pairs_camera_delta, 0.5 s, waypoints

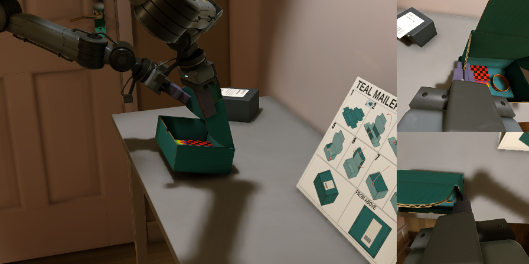R 25 -52 1613, 30 85 43, 48 26 -84, 2. L -38 -95 1830, 79 51 33, 14 36 -92, 6. Base. Camera 706, -4 -93 -36

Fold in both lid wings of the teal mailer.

R: position x=-29 y=+23 z=+14 rotation rx=+8.8 ry=+16.0 rz=-6.2 grip=-2 | L: position x=-11 y=+26 z=-5 rotation rx=+0.6 ry=-6.9 rz=-17.8 grip=-6 | base forward=+0 left=+0 turn_left=+0.0
